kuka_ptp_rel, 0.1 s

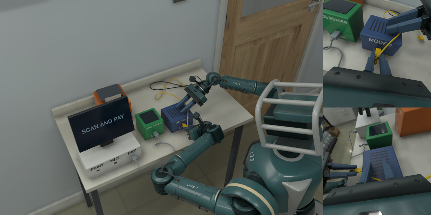R joints 67 49 -59 91 -71 55 -41, 565 -130 90, 31 79 -53, 93 -36 0, 30. L joints 78 11 -88 112 -157 87 80, 484 -77 50, 80 -23 -55, -30 -95 -5, 15. Torso joints 255. Base. Camera -106 821 1182, 47 -56 -68, -78 -63 -2

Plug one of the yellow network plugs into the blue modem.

R: PTP_REL {A1 -0.06, A2 -0.03, A3 -0.01, A4 -0.05, A5 -0.01, A6 -0.03, A7 -0.06}
L: PTP_REL {A1 0.03, A2 -0.12, A3 0.08, A4 -0.67, A5 0.08, A6 -0.48, A7 -0.28}
L: GRIP(0.0)
